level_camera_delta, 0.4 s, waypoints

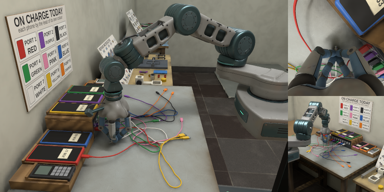R -103 508 731, 0 100 0, 9 0 100, 2, tips 0 -12 155, 12 0 155, 0 9 154, -9 0 154. Base. Camera 530, 0 42 91, 100 0 0

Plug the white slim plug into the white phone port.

R504471504500500500498t500521487i469500477m500472478r527500480 B500500500
